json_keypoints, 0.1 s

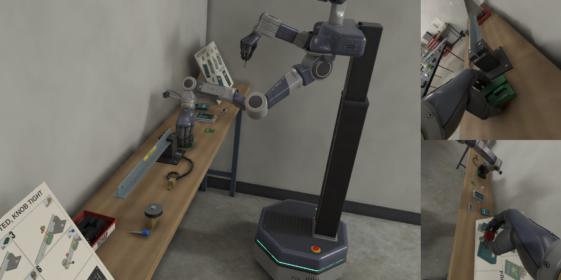R 451 -249 244, 17 0 -99, 42 91 8, 19, tips 15 29 124, 24 62 125, 6 63 125, -10 43 56, -22 41 51. L 589 429 22, 0 0 -100, 14 -99 0, 52, tips 16 -13 124, 21 -80 125, 4 -80 125, -13 -79 122, -27 -79 109. Base. Camera 120 1772 721, 22 -87 -44, -96 -27 5
{"right": {"points": [430.6, -249.7, 362.6, 443.0, -266.8, 242.9, 459.1, -231.7, 245.8], "thumb": [15.1, 29.0, 124.4], "index": [23.5, 62.1, 125.1], "middle": [5.7, 63.2, 124.9], "ring": [-10.0, 43.1, 55.9], "little": [-21.7, 41.4, 51.3]}, "left": {"points": [589.7, 429.0, 142.4, 594.5, 393.5, 22.3, 584.1, 464.8, 22.4], "thumb": [16.3, -13.3, 124.5], "index": [20.5, -80.5, 125.2], "middle": [4.0, -80.2, 124.9], "ring": [-12.8, -79.4, 121.8], "little": [-27.4, -78.6, 109.0]}, "base": [0.0, 0.0, 0.000]}

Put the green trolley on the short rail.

{"right": {"points": [430.4, -249.7, 362.8, 445.9, -260.0, 243.7, 455.8, -238.4, 245.5], "thumb": [16.4, 48.9, 118.4], "index": [21.8, 52.1, 122.0], "middle": [5.5, 53.3, 120.9], "ring": [-10.1, 43.4, 55.7], "little": [-21.0, 40.5, 52.1]}, "left": {"points": [589.6, 429.0, 142.9, 593.3, 400.8, 22.8, 585.0, 457.6, 23.0], "thumb": [16.3, -38.7, 119.5], "index": [20.6, -64.9, 123.2], "middle": [4.0, -70.1, 123.9], "ring": [-12.6, -74.1, 121.0], "little": [-27.3, -74.6, 109.1]}, "base": [0.0, -0.1, 0.000]}
